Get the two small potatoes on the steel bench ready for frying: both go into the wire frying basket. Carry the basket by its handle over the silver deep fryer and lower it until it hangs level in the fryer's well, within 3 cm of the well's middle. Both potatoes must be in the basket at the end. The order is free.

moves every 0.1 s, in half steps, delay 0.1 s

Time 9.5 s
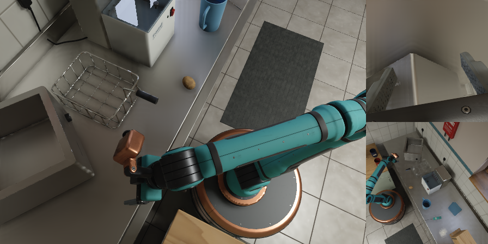C566 R471684276438578495508500400089

R541504416500470503500
R531500441498478501500
R521500460498486501500
R512500479498492501500
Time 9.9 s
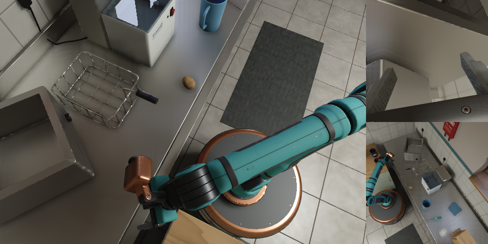C566 R478685261438577485525501403089

hold
hold
hold
hold
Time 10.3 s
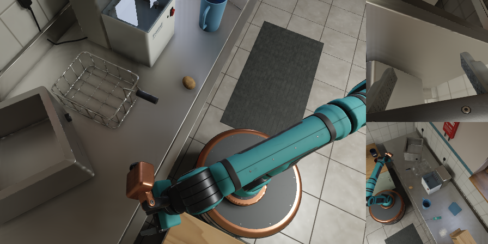C566 R480685259438577482528501404089

R505500504500500497520
R510504507501500494500
R517510517501502487500
R527516527503502480500
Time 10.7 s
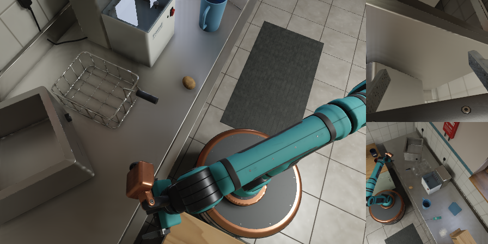C566 R480686259440578482528500404109

R536524540506504471500
R547530548507504465500
R553534553510506459500
R556536558510506456500
